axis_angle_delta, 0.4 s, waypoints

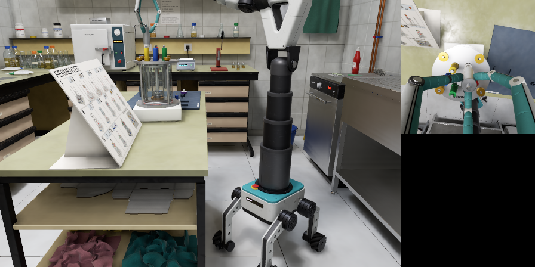R 555 -297 1188, -1 0 -100, -88 -48 1, 21, tips 0 -16 199, 15 9 199, -15 9 199. Base. Camera 1223 870 1157, -61 -74 -30, -77 64 0

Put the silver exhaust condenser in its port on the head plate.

position: -0.2 0.1 -0.4; rotation: 0.65 0.76 0.00 0.8; gripper: 0.7; thumb: 0.0 1.6 -0.5; index: -2.4 -1.3 -1.0; middle: 2.5 -1.4 -1.1
base: 0.0 0.0 0.0
